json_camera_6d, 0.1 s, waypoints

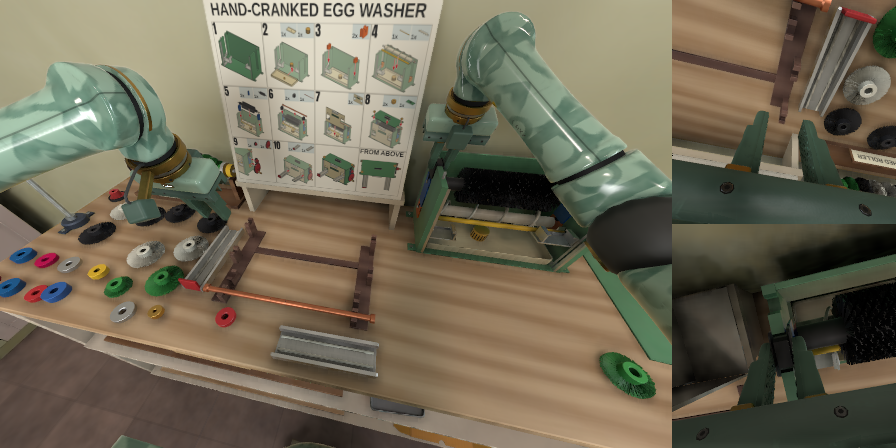R 227 -135 493, 5 49 87, 98 13 -13, 18. L -229 -23 423, 5 49 87, -98 -13 13, 31. Base. Head 11 45. Camera 454, 0 -71 -71
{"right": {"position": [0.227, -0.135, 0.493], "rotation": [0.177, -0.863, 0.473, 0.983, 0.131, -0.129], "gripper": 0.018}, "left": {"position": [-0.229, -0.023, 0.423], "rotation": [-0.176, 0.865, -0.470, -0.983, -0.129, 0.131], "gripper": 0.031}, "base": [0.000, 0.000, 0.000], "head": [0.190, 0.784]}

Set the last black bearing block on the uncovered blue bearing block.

{"right": {"position": [0.227, -0.133, 0.496], "rotation": [0.177, -0.863, 0.473, 0.983, 0.131, -0.128], "gripper": 0.000}, "left": {"position": [-0.230, -0.023, 0.423], "rotation": [-0.176, 0.865, -0.470, -0.983, -0.129, 0.131], "gripper": 0.031}, "base": [0.000, 0.001, 0.000], "head": [0.186, 0.786]}
